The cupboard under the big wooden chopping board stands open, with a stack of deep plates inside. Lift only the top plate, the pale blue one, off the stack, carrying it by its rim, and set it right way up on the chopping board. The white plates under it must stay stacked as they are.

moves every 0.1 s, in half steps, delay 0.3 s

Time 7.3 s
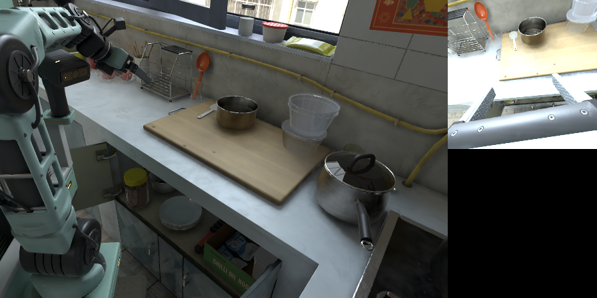C532 R443576465542567561583499444110e427538344

hold
R498496500
R498488500e500488500
R498474500e500474500
R500460502e500460500
R500450502e500456500
R500444500e500454500
R498446500e500454500
R498450500e500454500
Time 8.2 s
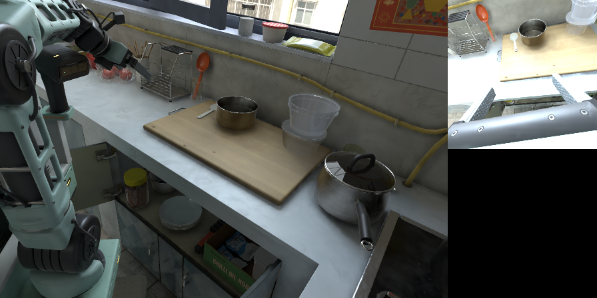C532 R443571465542567562583499444110e427531344

R498454500e500454500
R498456500e500454500
R500454500e500454500
R500458500e500454500
R500454500e500454500
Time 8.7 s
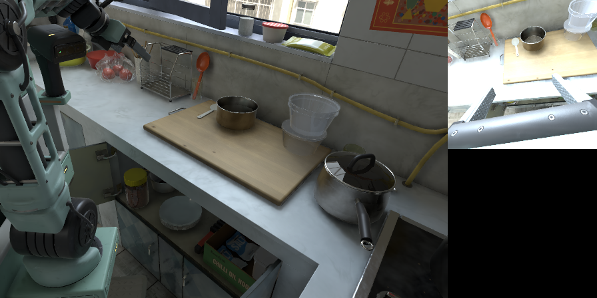C532 R443558465542567562583499444110e427520344

R498454502e500454500
R498454502e500454500
R498456500e500454500
R498456500e500454500
R498452500e500454500
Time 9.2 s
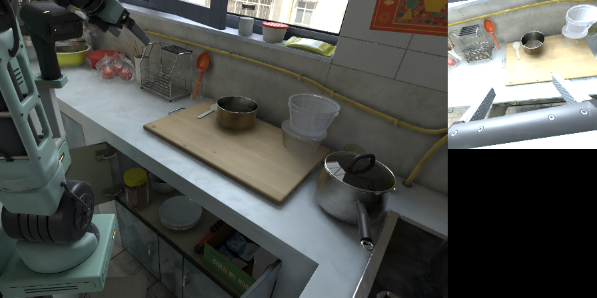C532 R443546465542567562583499444110e427508344

R500456500e500454500
R500466500e500454500
R500480500e500468500
hold
hold
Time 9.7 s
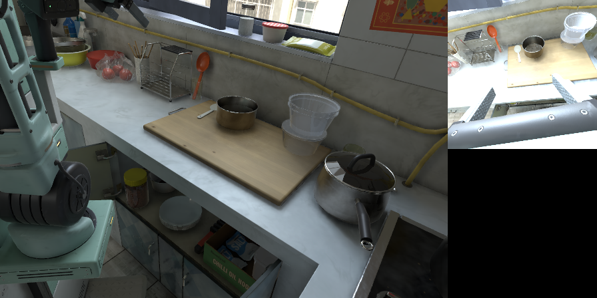C532 R443536465542567561583499444110e427497344

hold
hold
R514506495498500498468
R533516489496498496460
R557528481491498493460
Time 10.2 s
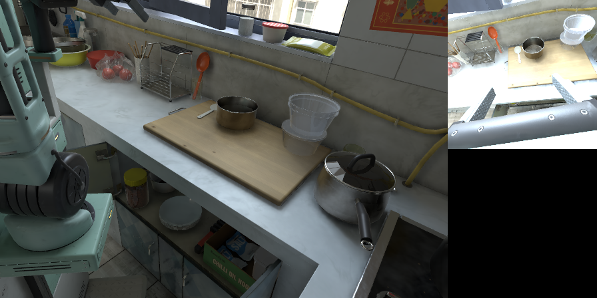C532 R443534465542567561583499444110e427495344

R570538474489498491460
R584550469485496489460
R591558464483496487460
R593566464481496486460
R589572462481494486460
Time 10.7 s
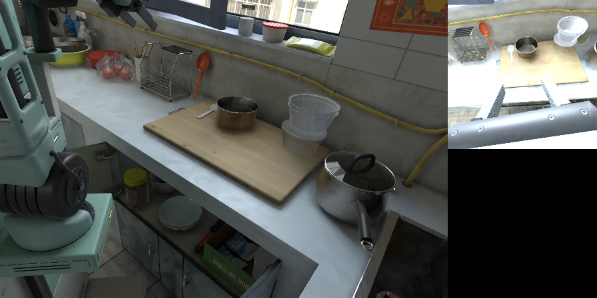C532 R455540461545568558583492445070e427495342

R583576465479494488460
R581580463475494488476
R573584466475492486500
R569592464473490486500
R561596465473490488500
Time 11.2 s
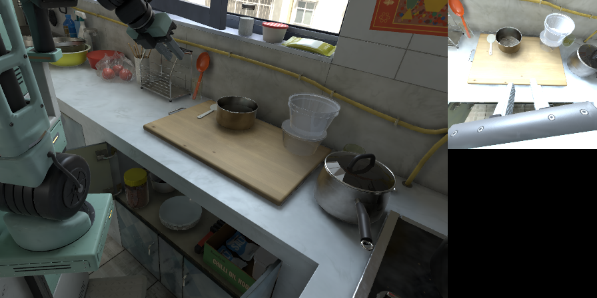C532 R479560451550572547584472453030e428495344

R555600465471490488500
R545604468471490490500
R537608469471490490500
R530612469471488492500
R520612470471488494500
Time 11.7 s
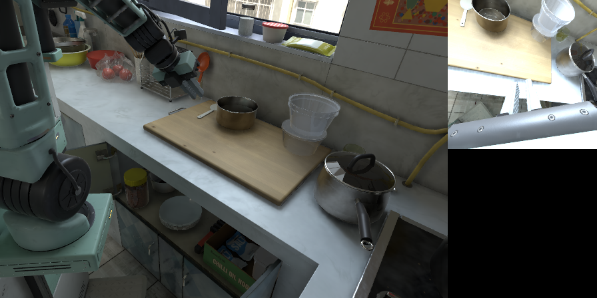C532 R494584442554577534584454470014e431495357

R508614473471488494500
R498614476473488494500e519524603
R488614479478488496500
R478614482480488498500
R468610483482488498500
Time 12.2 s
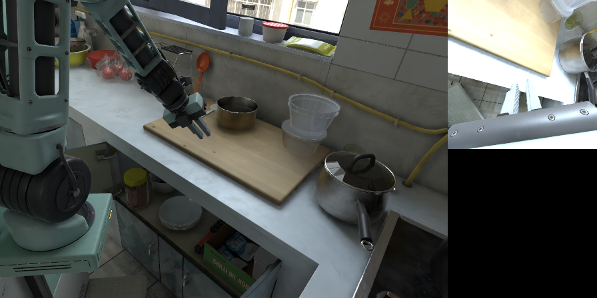C532 R499613435556580520583445491014e438498379

R459608485484488495500
R451606490488490495500
R445604495490490497500
R442602501492490497500
R438600505494488495500
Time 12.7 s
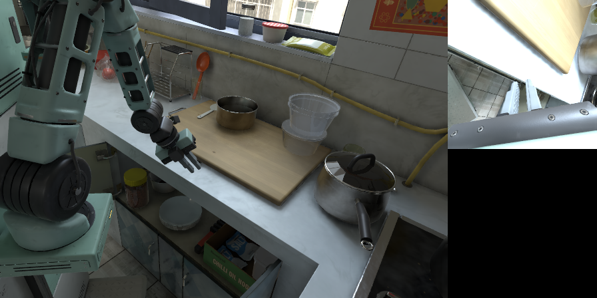C532 R491641431557581513581442508014e443511405

R437598511496486494500
R437596517497484494500
R440596525499480494500
R440596531501478494500
R445598537501476494500e457616566
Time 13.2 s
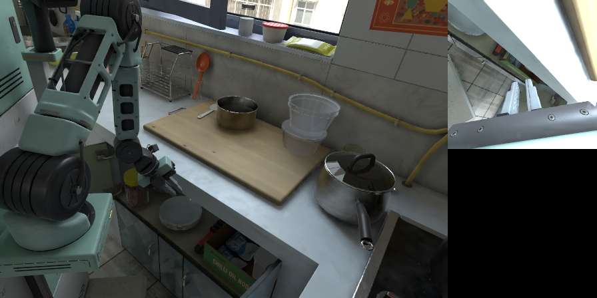C532 R476666433559579515577439520014e443534430

R449596542501474494500
R454598550503470494500
R458596554504466496500
R465596559504464496500
R469596563504462496500
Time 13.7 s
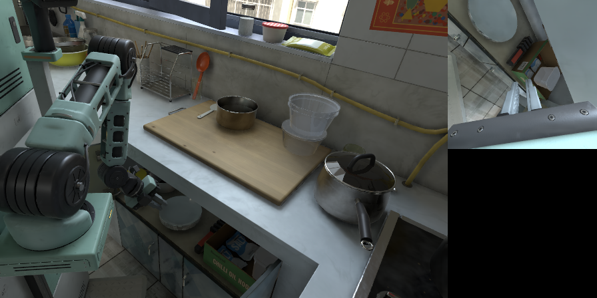C532 R463690442559576528568435534014e433563446

R476596566506460496500
R482592566506460496500
R487580559504464498500
R490566553504468498500
R495548541502476500500
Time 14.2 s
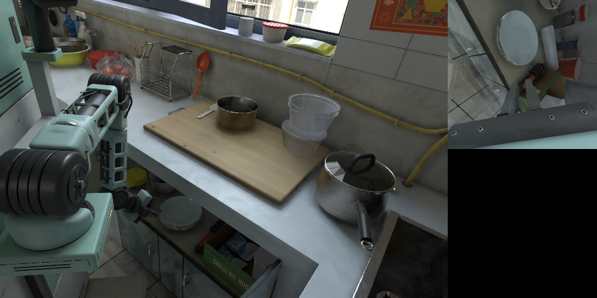C532 R457712456551573547553431550014e428584450

R496536528502482500500
R499518514
hold
R500498500
hold
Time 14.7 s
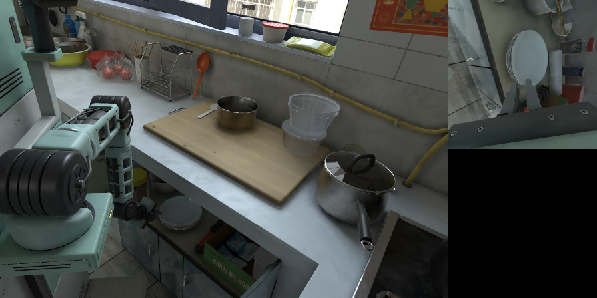C532 R455727467540571558540429559014e427601449

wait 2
R500520502
R503540506
R505564508
R505572510
R503560508
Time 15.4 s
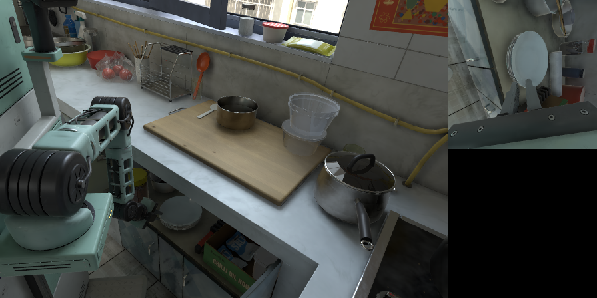C532 R455729468540571558540429559014e427605449

R502536504
R500516502
hold
hold
hold
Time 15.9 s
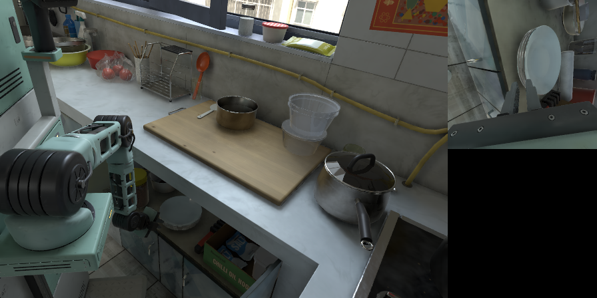C532 R456742470540571558540429558014e427617446

R500498500
hold
hold
R500498500
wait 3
R509508513
R520518528500498500500
R525520536
R523512534
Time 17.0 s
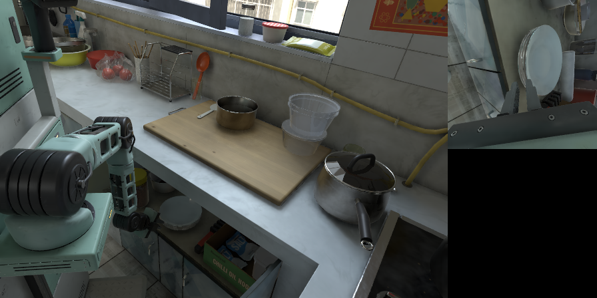C532 R456742470540571558540429559014e428617446

R514504525
R509500517
R505500508
R500502502
hold
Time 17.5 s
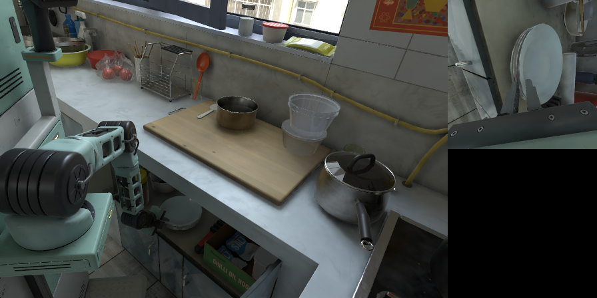C532 R461746477539571559539429559014e431619445

hold
hold
R500500498500500500486
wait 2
R500498500
hold
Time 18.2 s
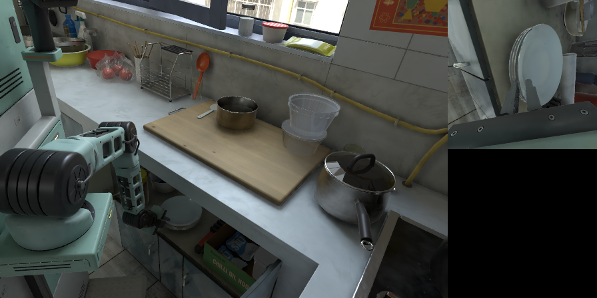C532 R462746478539571559539429559014e431620445

hold
R498498496500500498500
R493494493502500498500
R491492487506500496500
R489488483508500495500e492504499
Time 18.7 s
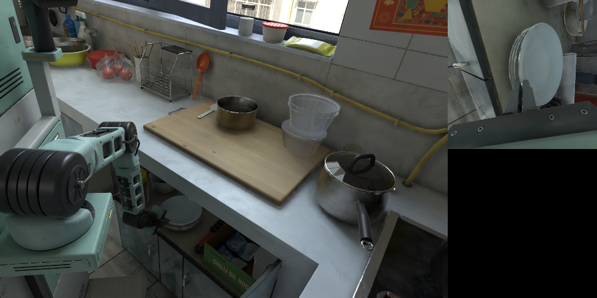C532 R462746477539570559539429558004e431620445

R489490483506500496500e492504499
R491492489504500496500e496500500
R496496494504500498510e494504499
R498496496e498500500
hold
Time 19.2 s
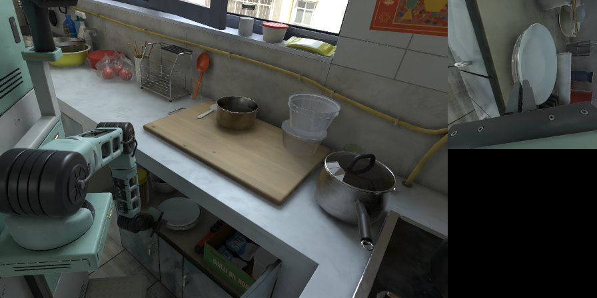C532 R459744474542567562537425555004e429620445

R500498500
R500498500500500498500
hold
R500502504
R505508508504500498500
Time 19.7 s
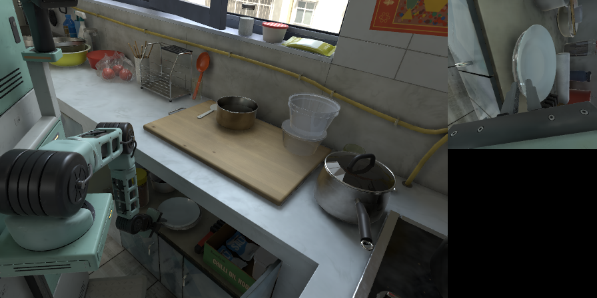C532 R459744474542566563537425554014e429621445

R507512511506500497500
R509514509506500496500
R507510509
R503506506504500498500
R500502502
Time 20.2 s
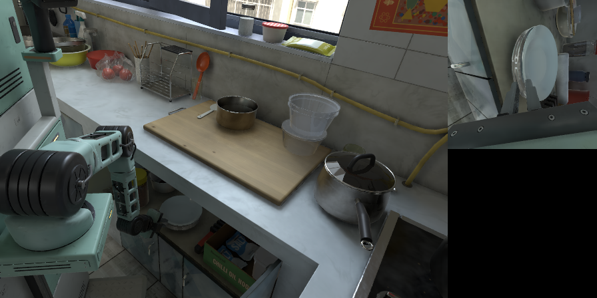C532 R460746476543563564535422552014e428624444

R500500500
hold
R500498500500500500486
hold
hold
R500500500
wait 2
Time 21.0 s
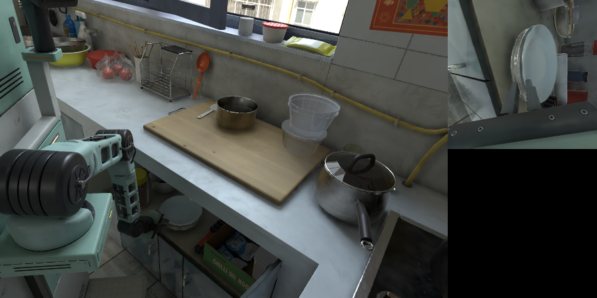C532 R461747476544562565534421551014e428626443

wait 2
R498496496500500500514
R496494494498500500500
R494494497490500505500
R498496498485500509500
R503496506485500511500
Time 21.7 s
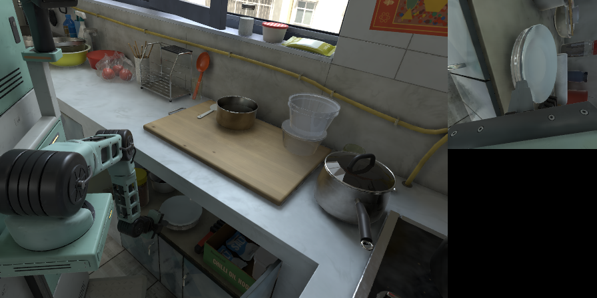C532 R461747476544562565534421551000e428625443

R507496511489500507500
R509498513
R509498513
R505500508
R500502502
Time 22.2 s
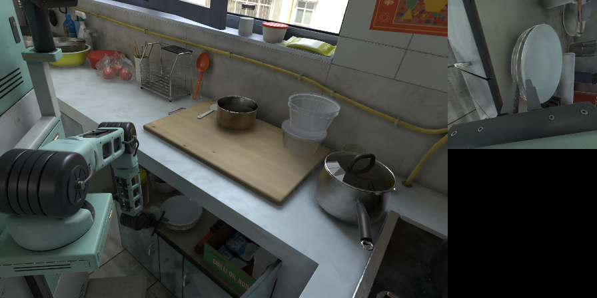C532 R461746477540570559539429559014e431619445

hold
hold
R500500498500500502486
hold
hold
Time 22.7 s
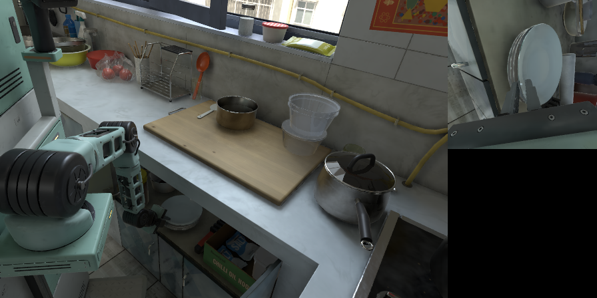C532 R462746478540571559539429559014e431620445

hold
hold
hold
R498500498
R493498493
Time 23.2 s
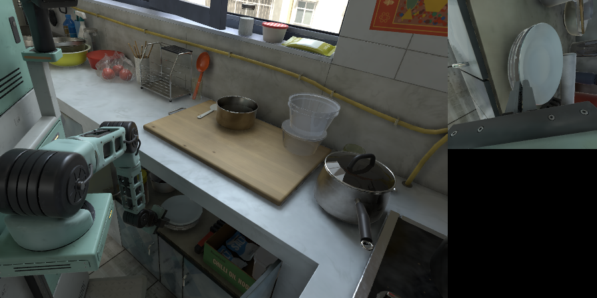C532 R462746478539571559540429559004e432620445

R489498485
R489496487
R493498493500500498510
R498498496
hold
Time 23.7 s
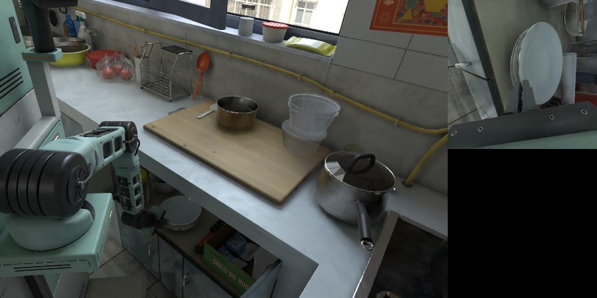C532 R460746476539571559540429559004e431619445

hold
hold
hold
R500500502
R504502506
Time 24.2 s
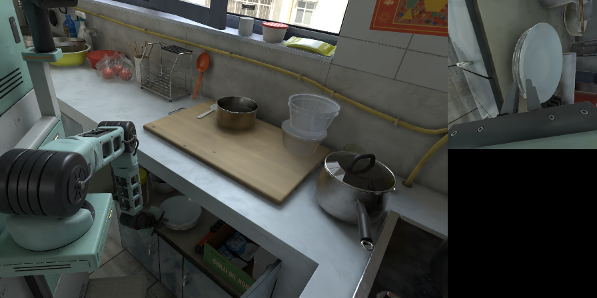C532 R460746476540571559539429559014e430620445

R507506509
R507504509
R503502506
hold
R500500500
R500500500500500500486
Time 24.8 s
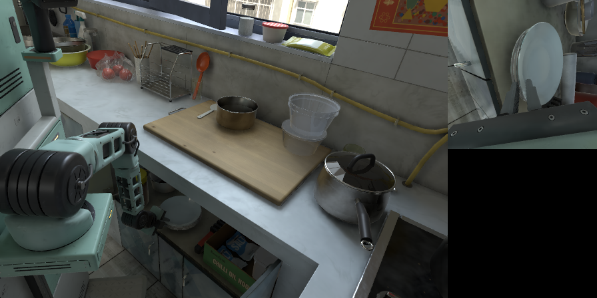C532 R461747478540571559539429559014e431620445

hold
hold
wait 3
R498498498500500500500
R495494492502500498500
R493490489504500498500
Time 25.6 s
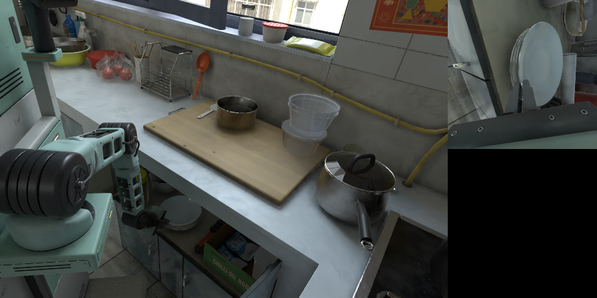C532 R461747478540570559539429558005e431621445

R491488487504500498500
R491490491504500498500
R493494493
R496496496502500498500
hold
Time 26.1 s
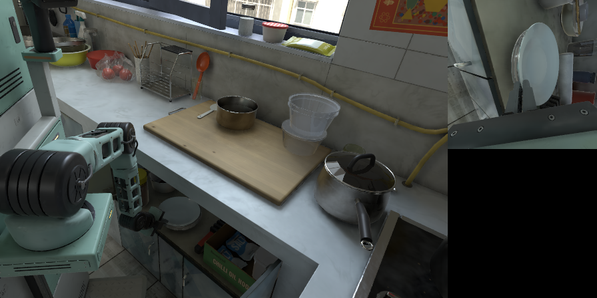C532 R460745475541568561538427556004e429620445

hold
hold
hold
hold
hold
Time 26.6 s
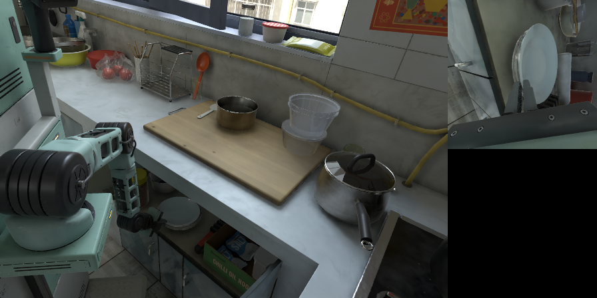C532 R459745475542567561537426556006e428621445

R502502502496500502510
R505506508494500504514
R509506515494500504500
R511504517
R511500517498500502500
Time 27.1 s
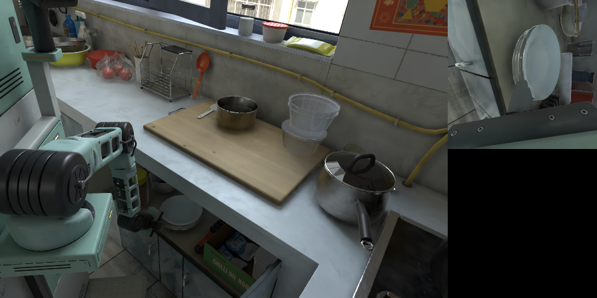C532 R460745475541569560538427557000e429620445

R509500513
R505500510
R500502502
hold
hold
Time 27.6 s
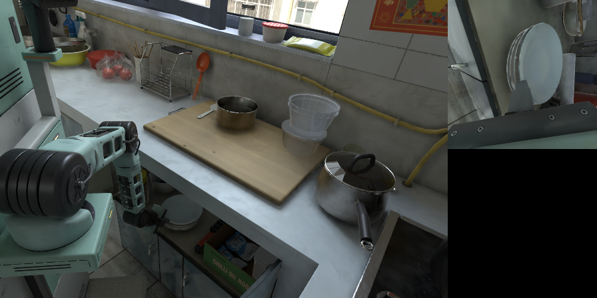C532 R462746479539571559540429558014e431620445

R500500498500500500486
hold
R498500496
R493498491
R489498485
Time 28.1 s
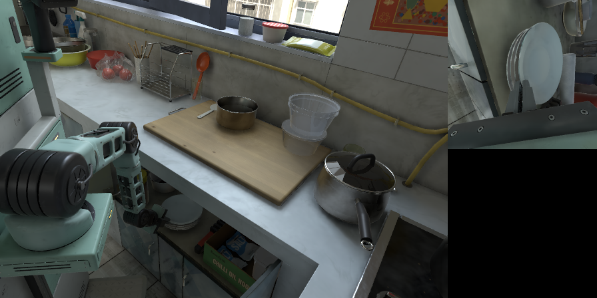C532 R462746479539570559540429558004e431620445

R489498487
hold
R498498498
hold
R500500500500500500514
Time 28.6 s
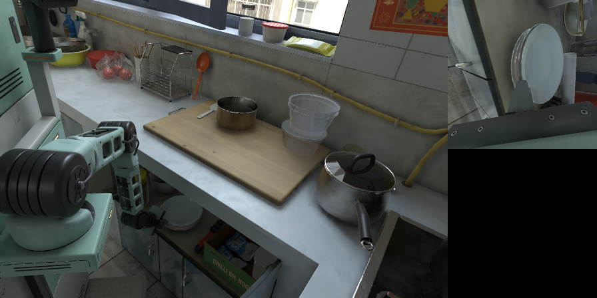C532 R460746477539571559540429558000e430620445

hold
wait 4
R502498502
R507498507
R511498513
R511500513
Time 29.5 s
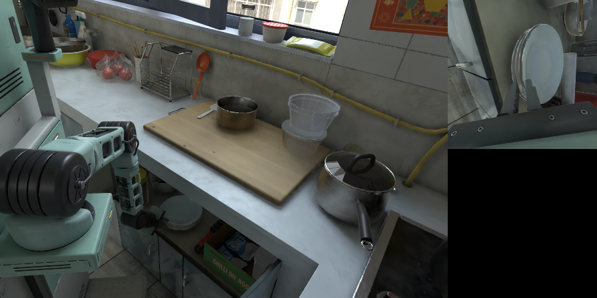C532 R460746477539571559540429558014e430620445

R507500509
hold
R498500498
R498500498500500500486
hold
